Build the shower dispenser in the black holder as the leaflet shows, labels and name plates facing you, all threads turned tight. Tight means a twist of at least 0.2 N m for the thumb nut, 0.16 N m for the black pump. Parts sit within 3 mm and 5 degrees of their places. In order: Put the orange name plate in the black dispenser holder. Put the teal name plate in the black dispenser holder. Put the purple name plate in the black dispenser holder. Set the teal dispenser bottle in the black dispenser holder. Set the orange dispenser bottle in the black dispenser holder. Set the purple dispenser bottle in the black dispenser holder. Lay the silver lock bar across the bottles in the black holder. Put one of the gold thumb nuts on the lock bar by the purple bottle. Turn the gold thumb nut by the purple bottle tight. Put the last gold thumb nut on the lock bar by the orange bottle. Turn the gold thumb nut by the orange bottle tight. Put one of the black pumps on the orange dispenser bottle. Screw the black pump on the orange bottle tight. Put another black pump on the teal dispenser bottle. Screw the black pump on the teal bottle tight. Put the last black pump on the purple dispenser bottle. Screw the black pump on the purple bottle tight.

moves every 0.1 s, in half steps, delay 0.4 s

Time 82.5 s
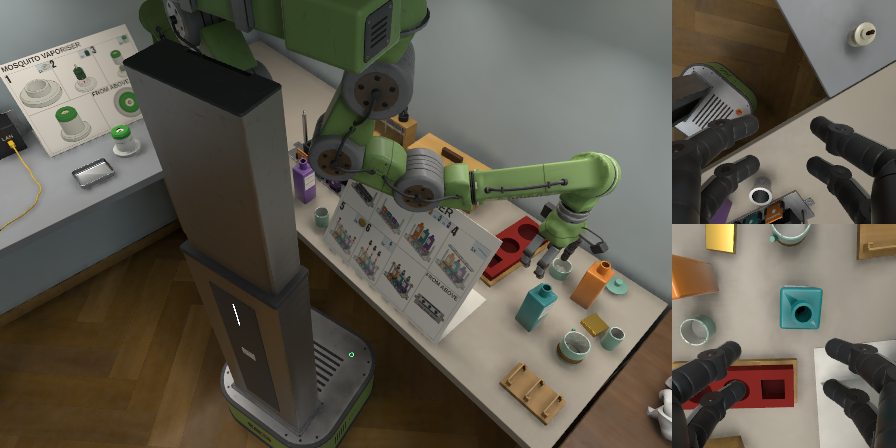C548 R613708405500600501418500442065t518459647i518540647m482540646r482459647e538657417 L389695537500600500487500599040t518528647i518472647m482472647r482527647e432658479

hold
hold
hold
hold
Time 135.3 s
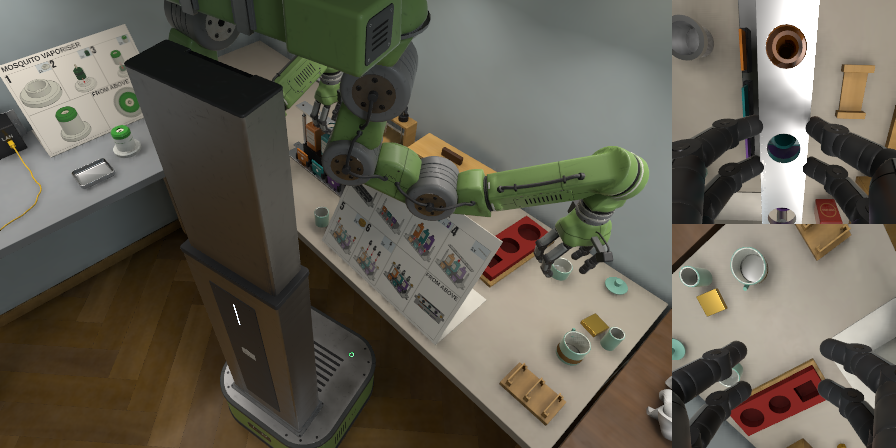C548 R615697398500600500401500489056t518464646i518536647m482536647r482464646e544659414 L494713538500600500576500566031t518523646i518476646m482476646r482523646e441670485

L497508501
hold
hold
hold
L496504499
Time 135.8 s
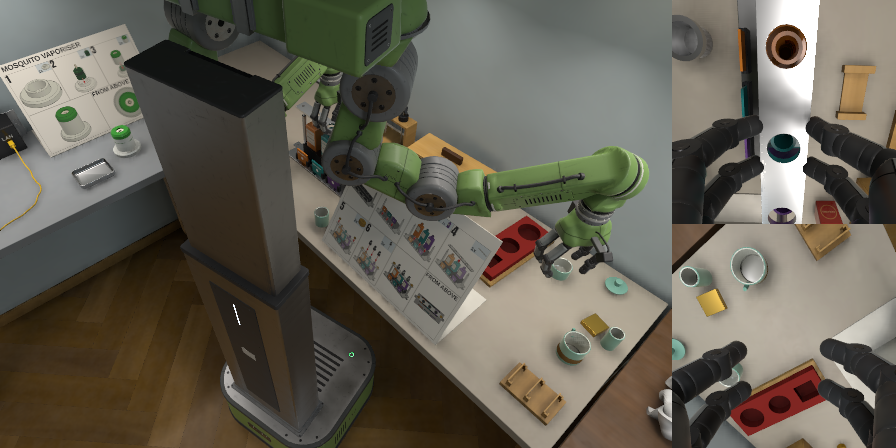C548 R615697397500600500401500489056t518464646i518536647m482536647r482464646e544659414 L494714538500600500576500565031t518523646i518476646m482476646r482523646e441670485

L498512499
L497514501
L498512499
L498506499
hold
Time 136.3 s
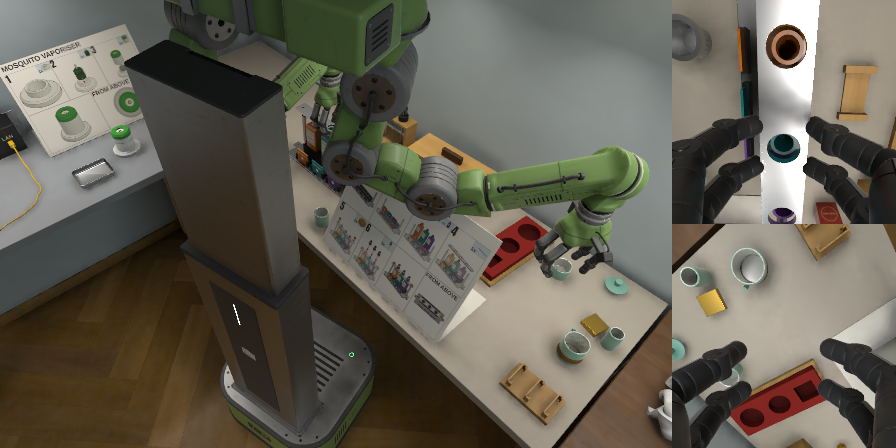C548 R615697397500600500401500489056t518464646i518536647m482536647r482464646e544659414 L494716538500600500575500566031t518523646i518476646m482476646r482523646e441671484

hold
hold
L496506499
L496514499
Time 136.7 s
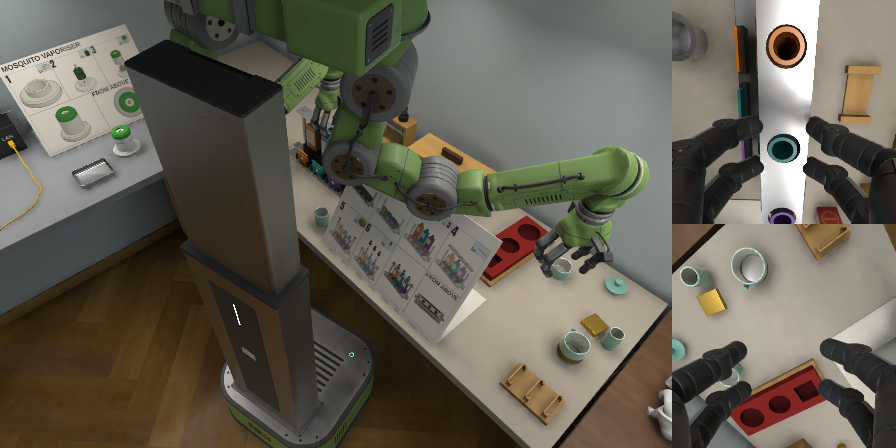C548 R615697398500600500401500489056t518464646i518536647m482536647r482464646e544659414 L494718538500600500576500566031t518523646i518476646m482476646r482523646e441672484

L498510499
hold
hold
hold
L496500499t500484494i500524491m500524491r500476491
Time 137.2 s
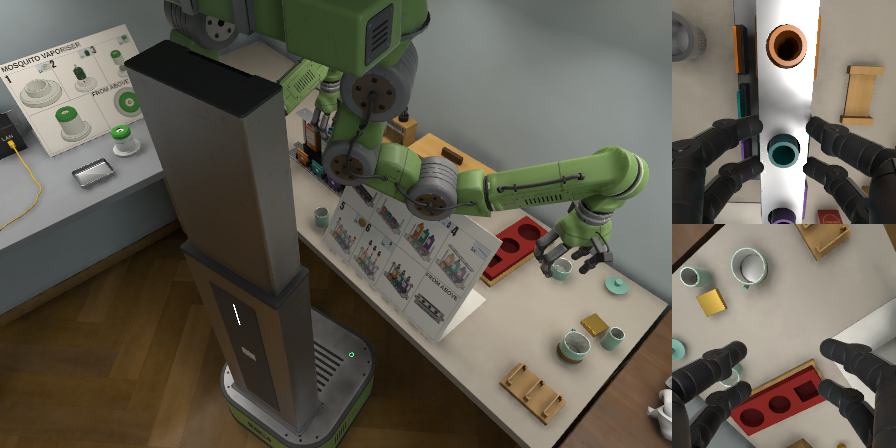C548 R615697398500600500401500489056t518464646i518536647m482536647r482464646e544659414 L494720538500600500576500565031t518523646i518476646m482476646r482523646e441673484

Lt500501500i500501500m500501500r500499500
Li500499500m500499500r500501500
Lt500501500i500499500m500499500r500501500
Lt500501500i500499500m500499500r500501500
Lt500502500i500498500m500498500r500502500
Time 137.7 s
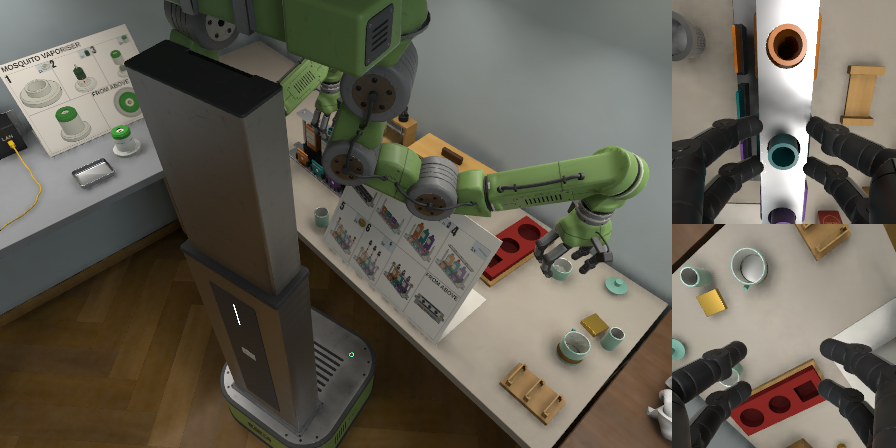C548 R615697397500600500401500489056t518464646i518536647m482536647r482464646e544659414 L494720538500600500576500566032t518524646i518476646m482476646r482524646e441673484

Lt500507500i500493500m500493500r500507500
Lt500506500
hold
Li500498500m500498500
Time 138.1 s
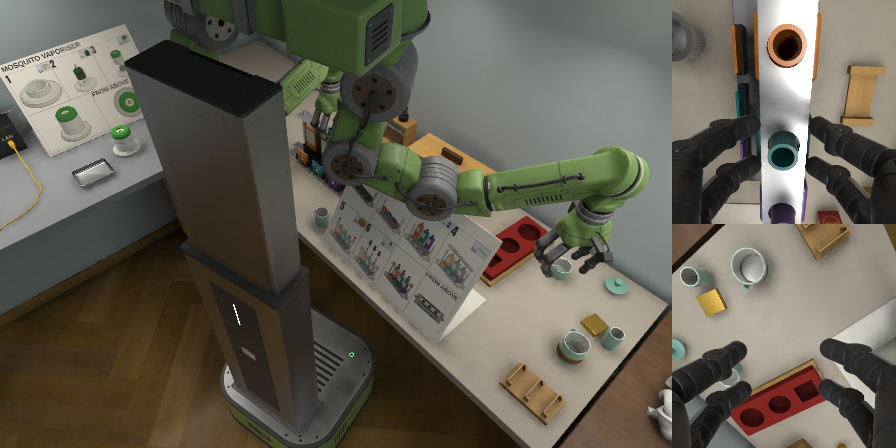C548 R615697398500600500401500489056t518464646i518536647m482536647r482464646e544659414 L494720538500600500576500566037t518526646i518474647m482474647r482526647e441673484

hold
hold
L496478500t500495500i500506500m500506500r500494500
L496458499t500490500i500511500m500511500r500489500
L498450489498496499500t500493499i500512498m500512498r500488498
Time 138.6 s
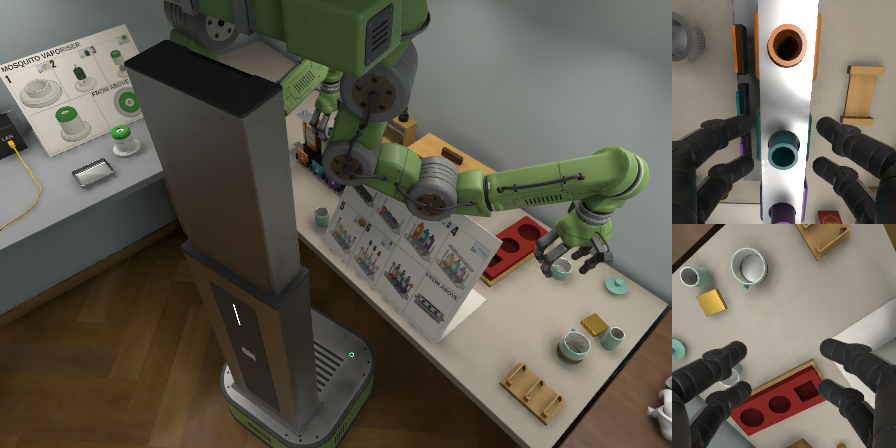C548 R615697397500600500401500489056t518464646i518536647m482536647r482464646e544659414 L494720538500600500576500566049t518532646i518467647m482467647r482533647e441673484

L500454472498488499500t500500501i500501500m500501500r500499500
L504468444498474499500t500497500i500502500m500502500r500498500
L506484415496460499500t500490497i500513496m500513496r500487496e472496468
L507498402494452498500t500498500i500501500m500501500r500499500e464500465
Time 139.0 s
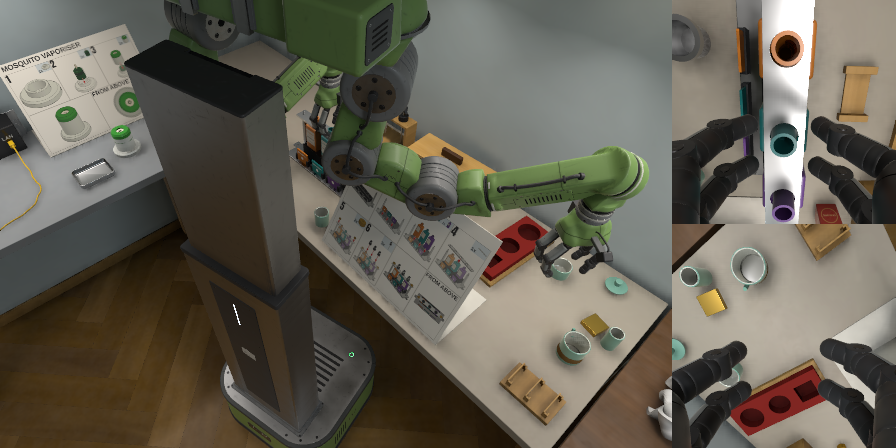C548 R615697398500600500401500489056t518464646i518536647m482536647r482464646e544659414 L494715538500600500575500566036t518526646i518474647m482474647r482526647e441671484

L506510400492448499500t500496500i500506499m500506499r500494499e462504471
L507528402492444499500t500503502i500495502m500495502r500505502e464514478
L509544409492442499500
L509560420492442499500
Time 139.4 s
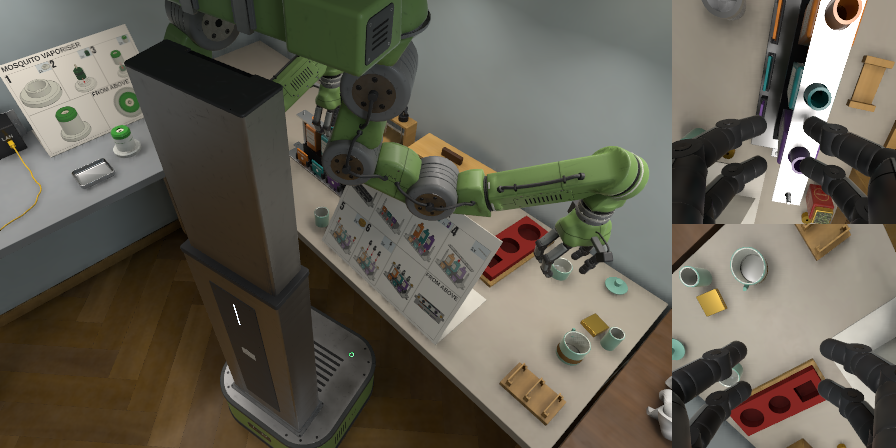C548 R615697397500600500401500489056t518464646i518536647m482536647r482464646e544659414 L495709524501600499559500581021t518519645i518482645m482482645r482518645e438669480

L509572431491444501500i500498501m500498501
L509584443491446501500
L507590453492448499500
L506588462492454499500
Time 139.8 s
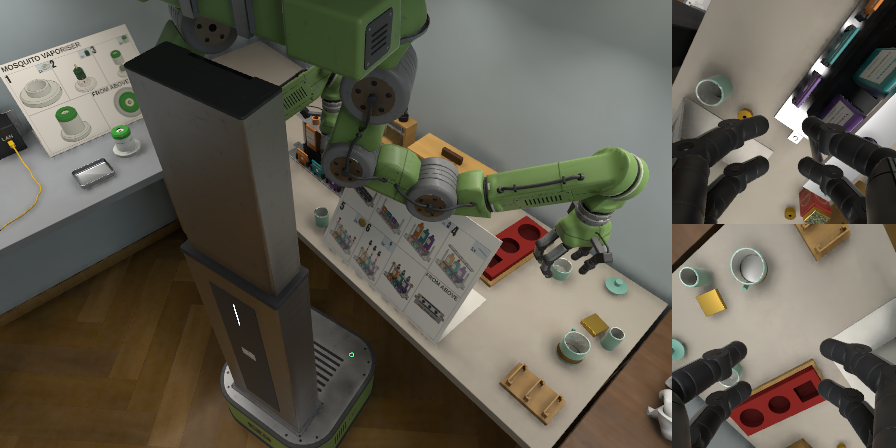C548 R615697397500600500401500489056t518464646i518536647m482536647r482464646e544659414 L497716504503600496521504598026t518521646i518480646m482480646r482521646e429672475

L505580470494460500500
L504560478496470499500
L501540485496480499500
L498520493
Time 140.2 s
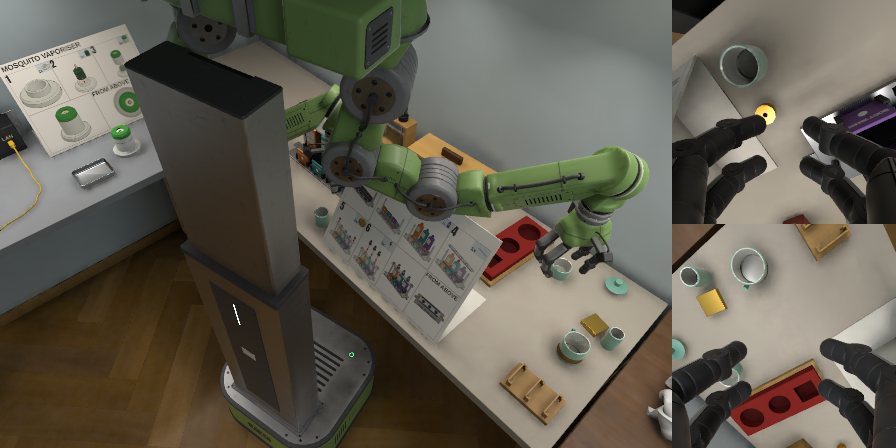C548 R615697397500600500401500489056t518464646i518536647m482536647r482464646e544659414 L499734492504600492482509598028t518522647i518478647m482478647r482521646e424680474

hold
hold
hold
hold
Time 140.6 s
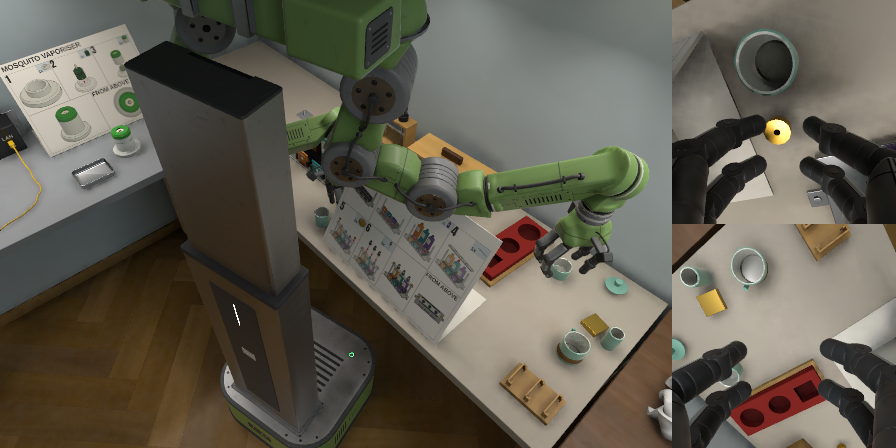C548 R615697397500600500401500489056t518464646i518536647m482536647r482464646e544659414 L500745488505599490464511592028t518522647i518478647m482478647r482521646e423683474

hold
L499500502
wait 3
L501512492
L502524484
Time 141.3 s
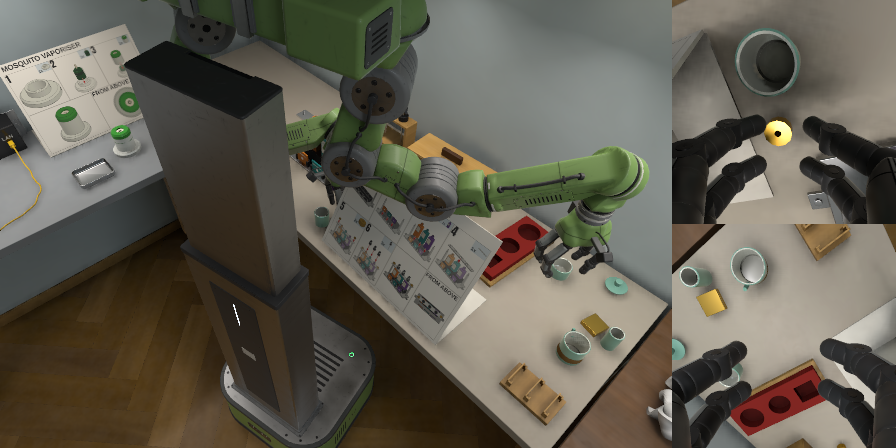C548 R615697397500600500401500489056t518464646i518536647m482536647r482464646e544659414 L501745488506599490464512592028t518522647i518478647m482478647r482521646e423683474

L500530487
L500528496
L498516499499498497500
hold
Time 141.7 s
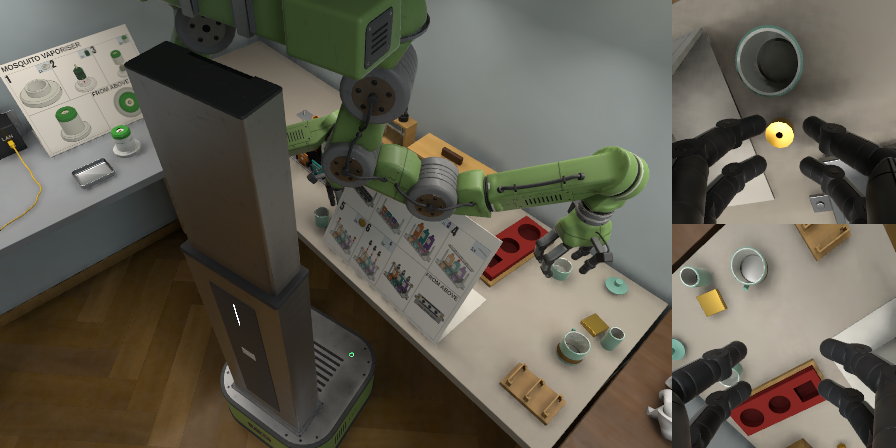C548 R615697397500600500401500489056t518464646i518536647m482536647r482464646e544659414 L501747487505599490464512592028t518522647i518478647m482478647r482521646e423683474

hold
L496500500500500500500
Lt500497500i500503500m500503500r500498500
Lt500495500i500505500m500505500r500496500
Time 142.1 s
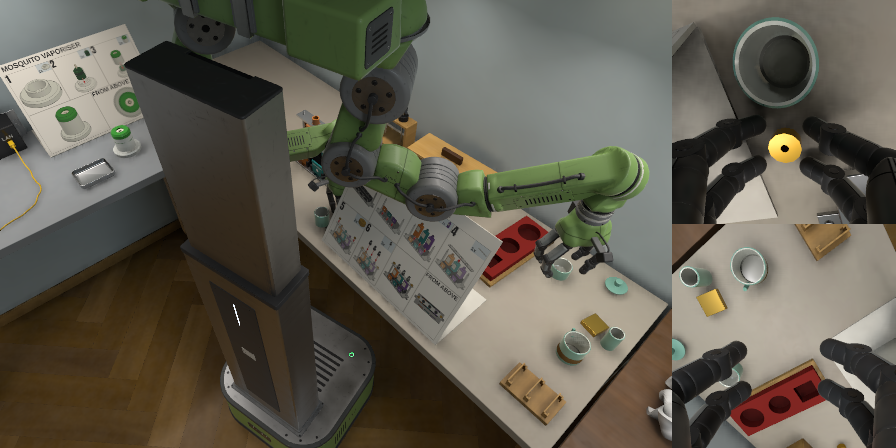C548 R615697397500600500401500489056t518464646i518536647m482536647r482464646e544659414 L502752486506599489463512592028t518522647i518478647m482478647r482521646e423684474

Li500505500m500505500
Lt500495500i500506500m500505500r500496500
Lt500495500i500506500m500505500r500496500
Lt500495500i500506500m500505500r500496500
Lt500495500i500506500m500506500r500496500
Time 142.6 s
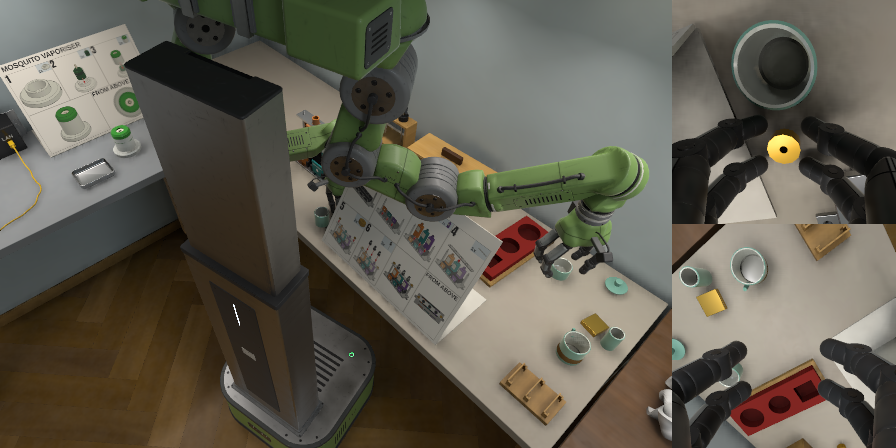C548 R615697397500600500401500489056t518464646i518536647m482536647r482464646e544659414 L501752486506599489463512592023t518519647i518480647m482480647r482520646e423684474

Lt500495500i500506500m500506500r500496500
Lt500495500i500506500m500506500r500496500
Lt500495500i500506499m500506499r500496500
Lt500495500m500501499r500496500
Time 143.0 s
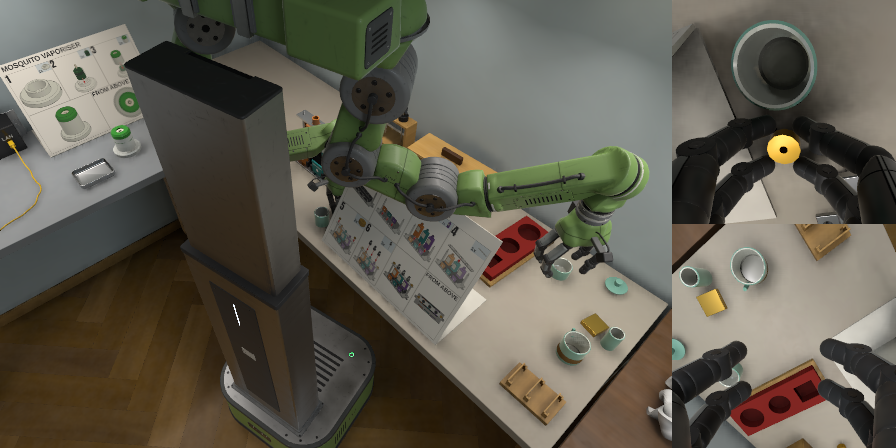C548 R615697397500600500401500489056t518464646i518536647m482536647r482464646e544659414 L501752486506599489463512592010t518513647i518487647m482486647r482515646e423684474

L498500499r500495500
Lr500495500
Lr500495500
Lt500495498i500506498m500505498r500496498
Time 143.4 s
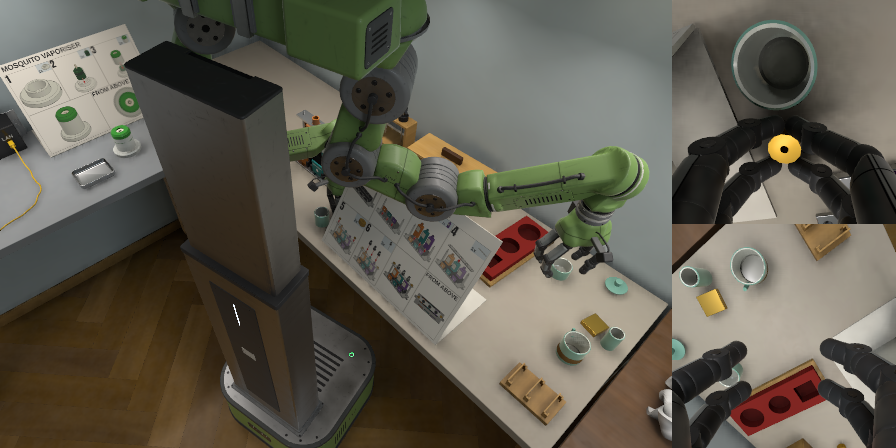C548 R615697397500600500401500489056t518464646i518536647m482536647r482464646e544659414 L501752486506599489463512592000t519508647i518493647m482492647r482511646e423684474

Lt500490495i500514493m500513494r500489494
Lt500485492i500521489m500520490r500482490
Li500522488m500520490r500482490
Li500521489m500518491
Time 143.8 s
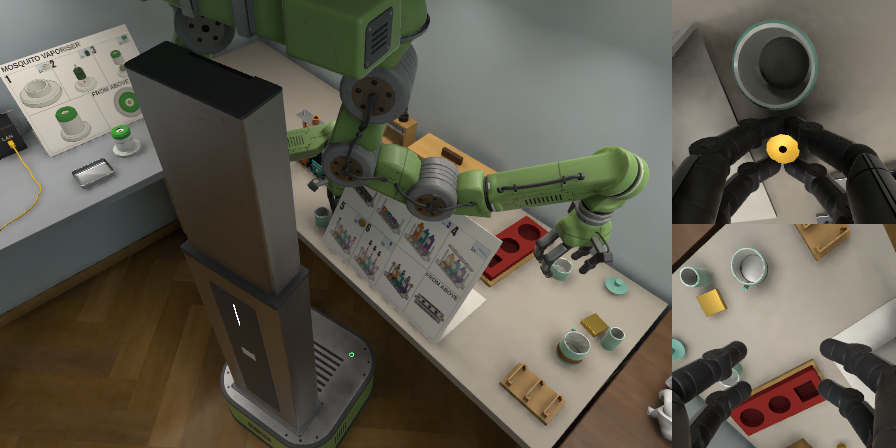C548 R615697397500600500401500489056t518464646i518536647m482536647r482464646e544659414 L501752486506599489463512592000t519506647i518493647m482490647r482508647e423684474

hold
hold
L498478506500488500500
L498452512501474503500
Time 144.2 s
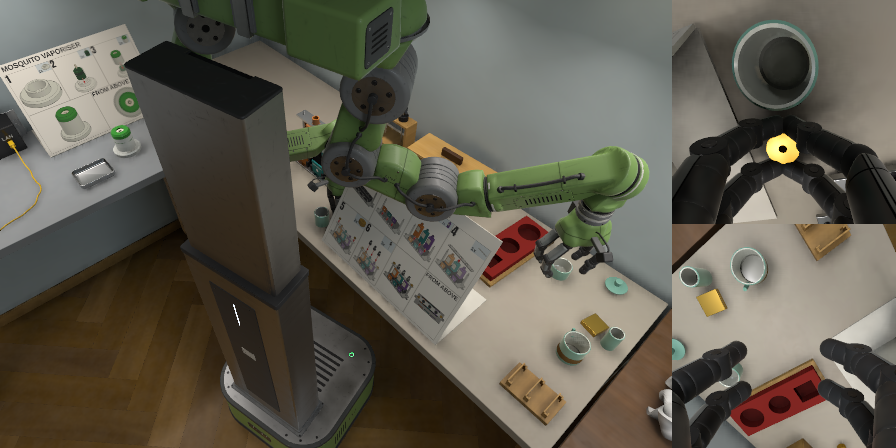C548 R615697397500600500401500489056t518464646i518536647m482536647r482464646e544659414 L501752486506599489463512592000t519504646i518494647m482494645r482505645e423684474

L497430520503454503500
L492418527502436505500
L488410532502428505500
L481410533503424503500
L471418536503422503500
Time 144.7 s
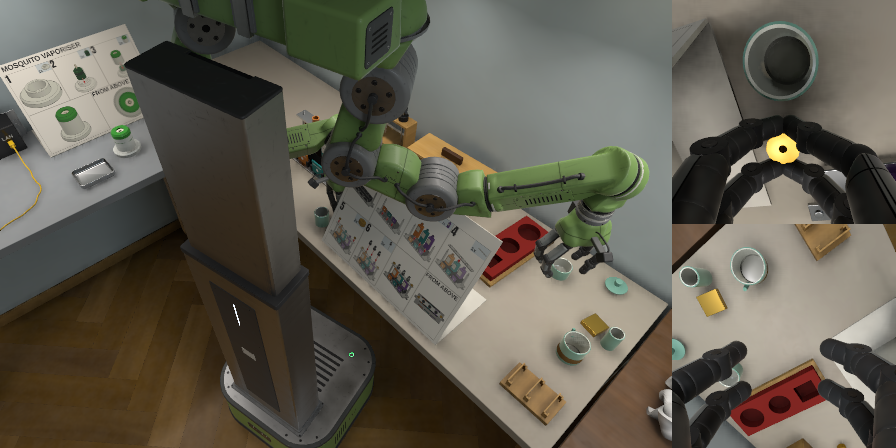C548 R615697397500600500401500489056t518464646i518536647m482536647r482464646e544659414 L501747487507599490455512588000t519504646i518494647m482494645r482505645e422683474

L467426541501422503500
L488436555502424501500
L513446567502424501500
L542458565503422499500
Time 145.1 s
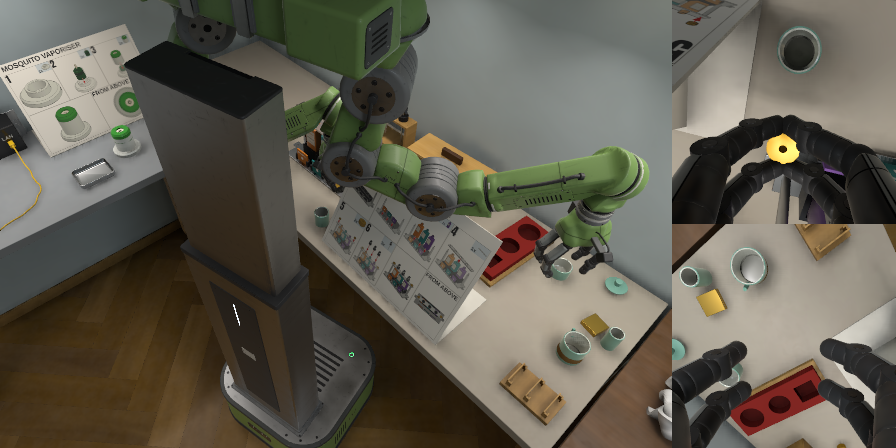C548 R615697397500600500401500489056t518464646i518536647m482536647r482464646e544659414 L499729493508600496417509556000t519504646i518494647m482494645r482505645e422681473

L559468552503424497500
L572480531501430496500e569494532
L574492513501436496500e561494525
L554506503501456496500
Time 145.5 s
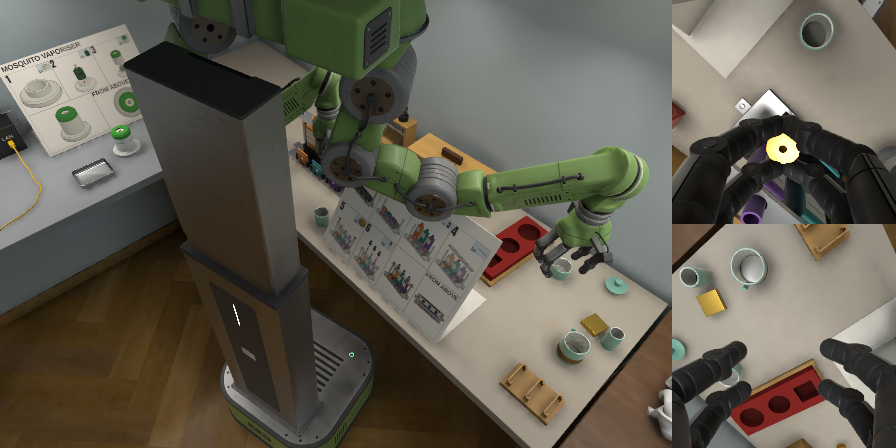C548 R614697397500600500401500489056t518464646i518536647m482536647r482464646e544659414 L497715505508600501400508503000t519504647i518494647m482494645r482505645e427680474

L528516500501476496500
L507510498
hold
L496500499501500498500
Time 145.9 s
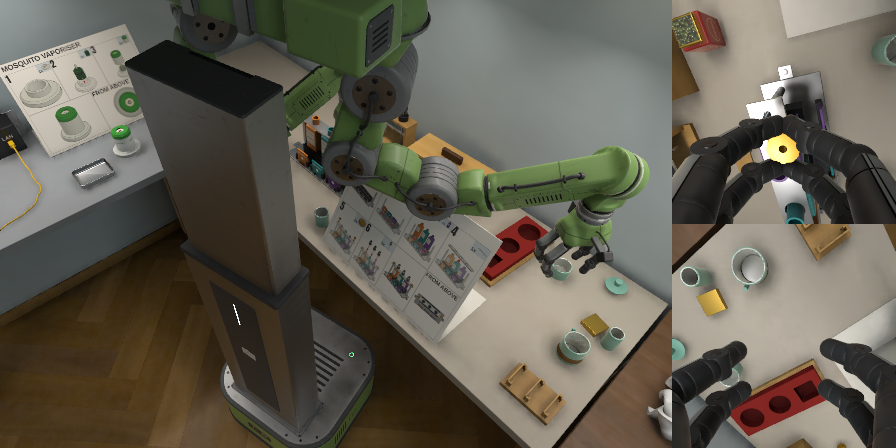C548 R615697398500600500401500489056t518464646i518536647m482536647r482464646e544659414 L512710513508599507413510452000t519504646i518494647m482494645r482505645e442679480

hold
hold
L498504499
L497508497
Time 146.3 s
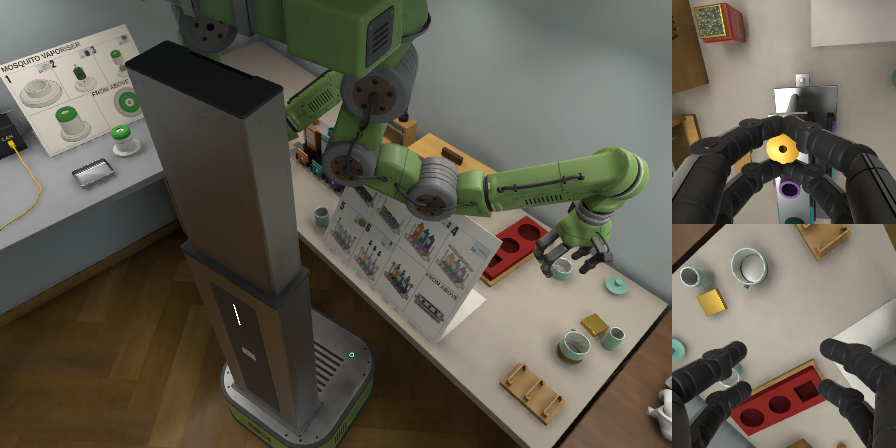C548 R615697397500600500401500489056t518464646i518536647m482536647r482464646e544659414 L516713512508599508419512443000t519504647i518494647m482494645r482505645e444680481

L497506497
hold
hold
hold
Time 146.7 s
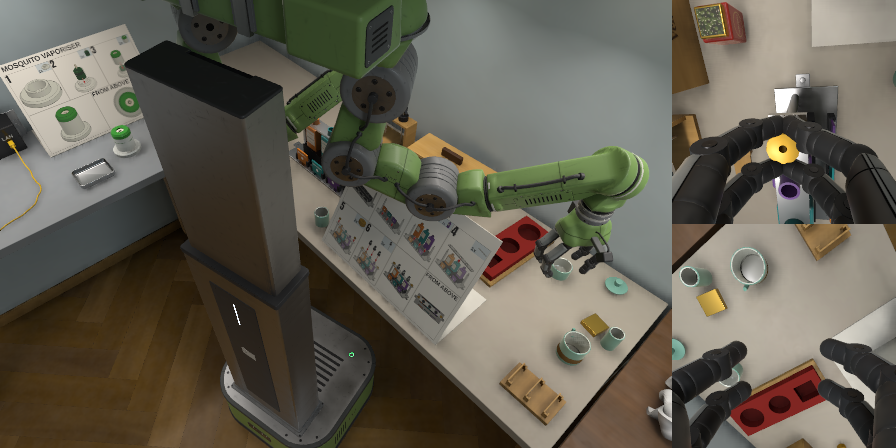C548 R615697397500600500401500489056t518464646i518536647m482536647r482464646e544659414 L516713513509599508419512442000t519504647i518494647m482494645r482505645e444680481

L497506501
L497512501
L498508499
hold
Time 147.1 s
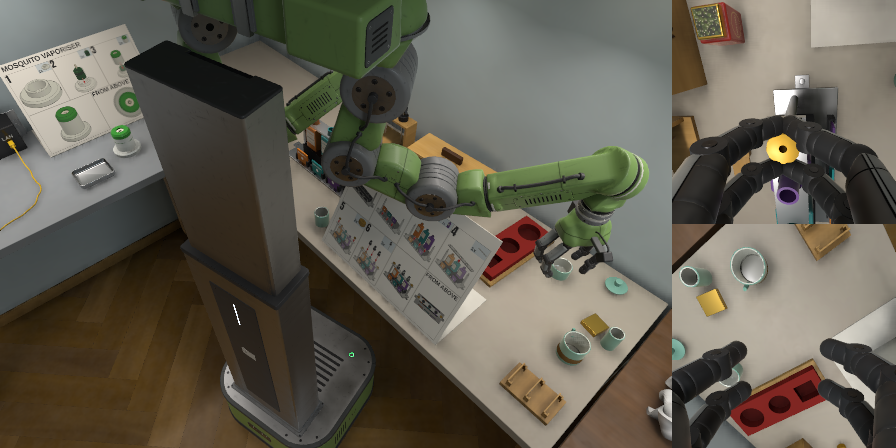C548 R615697397500600500401500489056t518464646i518536647m482536647r482464646e544659414 L516714512509599508419512442000t519504647i518494647m482494645r482505645e444681481

hold
hold
hold
L496502499
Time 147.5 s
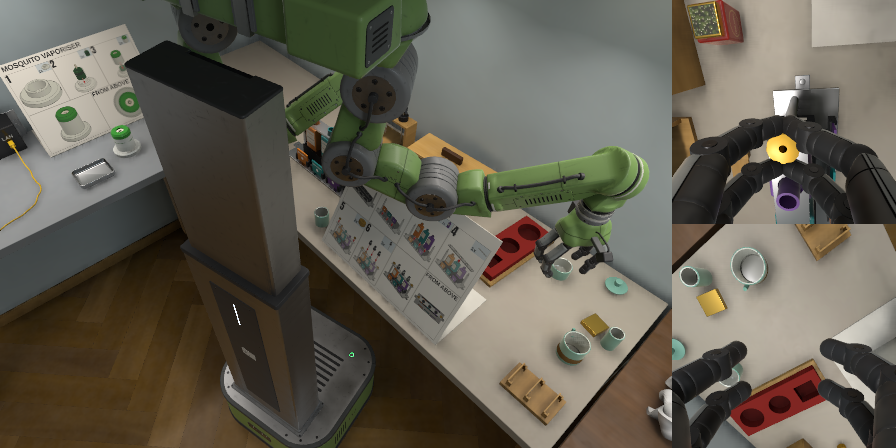C548 R615697397500600500401500489056t518464646i518536647m482536647r482464646e544659414 L516716512509599508419512442000t519504647i518494647m482494645r482505645e443681481

L496506499
L497508501
L498506499
hold
Lt499487494i500519491m500515493r500486493
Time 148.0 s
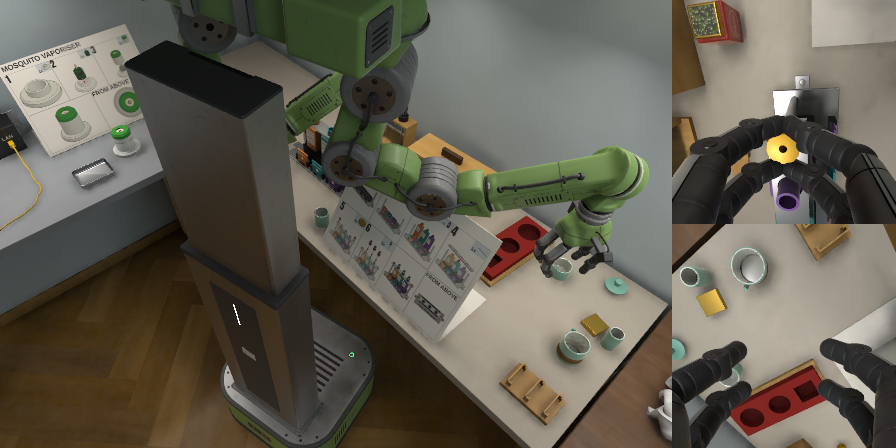C548 R615697397500600500401500489056t518464646i518536647m482536647r482464646e544659414 L516716512509599508419512442000t519504646i518494647m482494645r482505645e443681481

Lt499486493i500521489m500517492r500484492
hold
L496502499500504500500
L496502499500518500500m500517491
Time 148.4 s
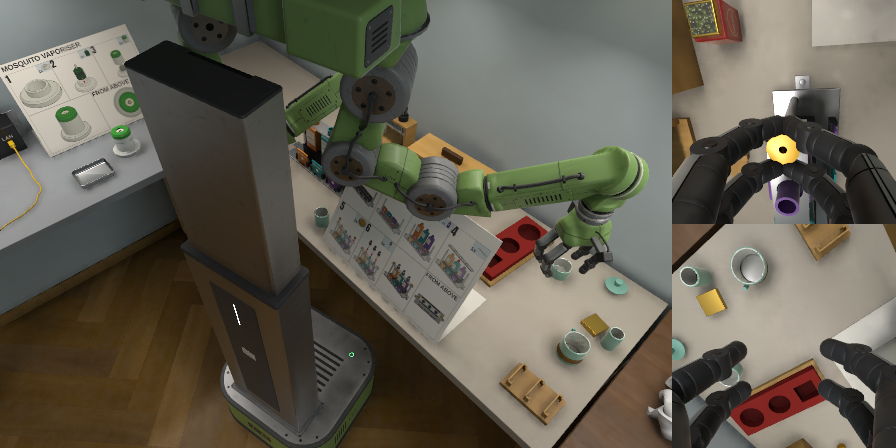C548 R615697398500600500401500489056t518464646i518536647m482536647r482464646e544659414 L516717512509599508419512442000t519504646i518494647m482494645r482505645e443682480

L496500499500536500500
L496502499500564500500
L497502501499590502500
L497500501499602502500
L498500499500606504500
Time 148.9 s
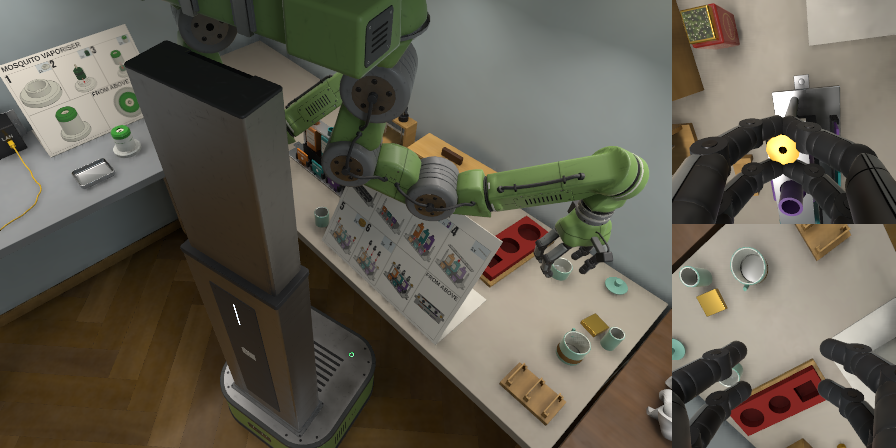C548 R615697397500600500401500489056t518464646i518536647m482536647r482464646e544659414 L516717512510599508414512450000t519504646i518494647m482494645r482505645e443682480

L498500499502606505500
L498500499502604507500
L498500499502604505500r500483491
L498500499504604506500
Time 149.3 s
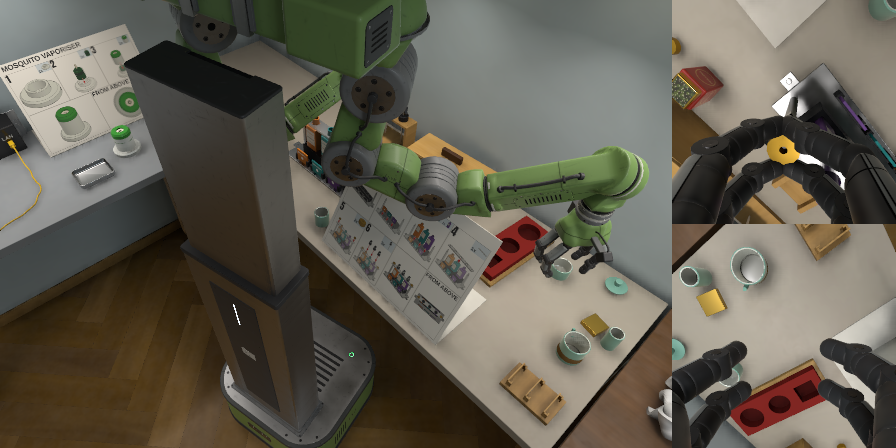C548 R615697397500600500401500489056t518464646i518536647m482536647r482464646e544659414 L516717513511599500401511512000t519503646i518495646m482494645r482505645e443680481

L498500499505604504500
L498500499506604502500
L496500499506606500500
L497500497506606500500
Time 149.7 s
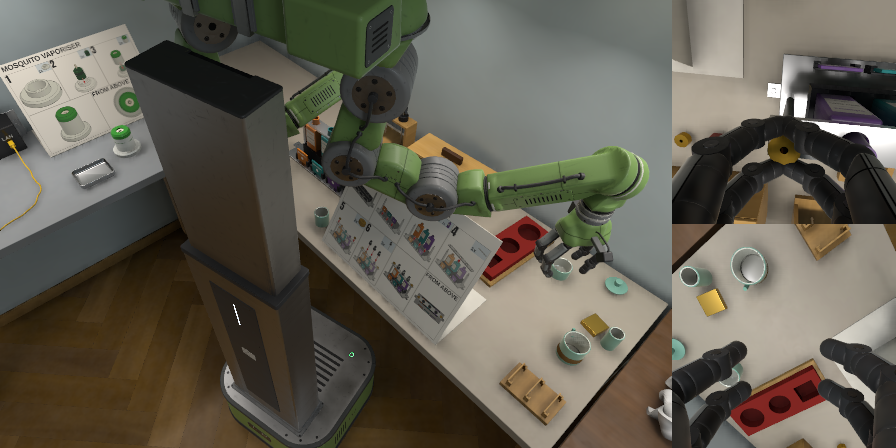C548 R615697398500600500401500489056t518464646i518536647m482536647r482464646e544659414 L516718513505600495438507578000t519503646i518496646m482494645r482505645e446677483

L496500499504604500500
L496500499504604500500
L498500499503604499500
L498500499500604500500
